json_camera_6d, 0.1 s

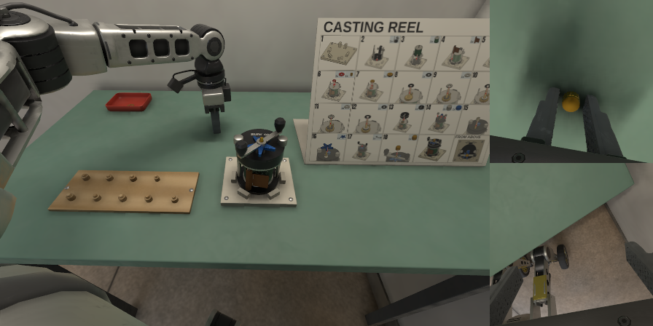R 465 4 177, 0 70 71, 93 26 -26, 110. L -81 -106 584, 0 70 71, -19 -70 69, 27. Base. Head 22 45. Camera 1204, 0 -70 -71
{"right": {"position": [0.465, 0.004, 0.177], "rotation": [0.371, -0.660, 0.653, 0.929, 0.263, -0.261], "gripper": 0.110}, "left": {"position": [-0.081, -0.106, 0.584], "rotation": [-0.982, 0.134, -0.132, -0.188, -0.697, 0.692], "gripper": 0.027}, "base": [0.000, 0.000, 0.000], "head": [0.379, 0.790]}

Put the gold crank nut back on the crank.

{"right": {"position": [0.465, 0.004, 0.177], "rotation": [0.371, -0.660, 0.653, 0.929, 0.264, -0.261], "gripper": 0.110}, "left": {"position": [-0.081, -0.106, 0.584], "rotation": [-0.982, 0.135, -0.131, -0.188, -0.697, 0.691], "gripper": 0.000}, "base": [0.000, 0.000, 0.000], "head": [0.379, 0.790]}
